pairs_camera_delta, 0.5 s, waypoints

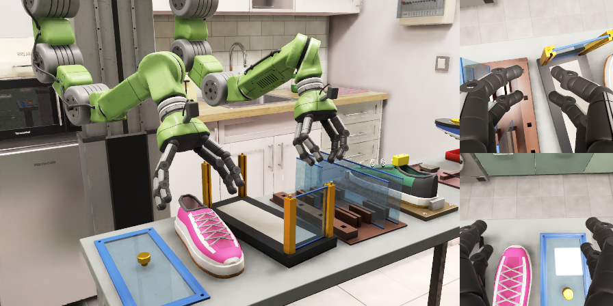R -51 67 731, 32 89 -32, -87 15 -47, 122, tips 18 -69 146, 18 69 147, -18 69 147, -18 -69 147. L 212 8 927, 16 97 -20, -94 9 -33, 34, tips 19 25 147, 18 -25 147, -18 -25 146, -18 25 146. Base. Camera 448, -2 -96 -27

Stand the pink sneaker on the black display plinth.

R: position x=+4 y=+3 z=-4 rotation rx=+1.4 ry=+2.3 rz=+1.3 grip=+1 index index_x=+0 index_y=+0 index_z=+0 middle middle_x=+0 middle_y=+0 middle_z=+0 ring ring_x=+0 ring_y=+0 ring_z=+0 | L: position x=+6 y=-2 z=+15 rotation rx=+0.3 ry=-9.5 rz=-2.7 grip=+1 thumb thumb_x=+0 thumb_y=+0 thumb_z=+0 index index_x=+0 index_y=+0 index_z=+0 middle middle_x=+0 middle_y=+0 middle_z=+0 ring ring_x=+0 ring_y=+0 ring_z=+0 | base forward=+0 left=+0 turn_left=+0.0
